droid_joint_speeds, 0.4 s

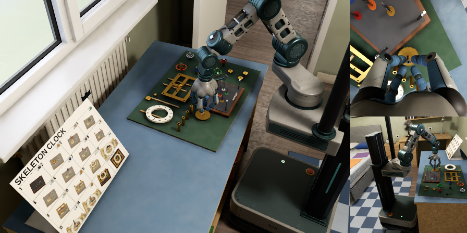R joints 41 -90 29 107 1 43 -49, 451 182 76, 0 0 -100, -13 99 0, 22, tips 0 -21 158, 21 0 158, 0 20 158, -21 0 158. Torso joints 522. Base. Camera -13 1253 1139, 35 -62 -70, -87 -49 0

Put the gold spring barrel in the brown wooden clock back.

[0.00, 0.02, 0.12, 0.03, -0.01, -0.16, -0.01, 0.86, 0.000, 0.000, 0.000, 0.000, 0.000, 0.000, 0.000, 0.000, 0.000, 0.000, 0.000, 0.000, 0.000, 0.000, 0.000, 0.000]
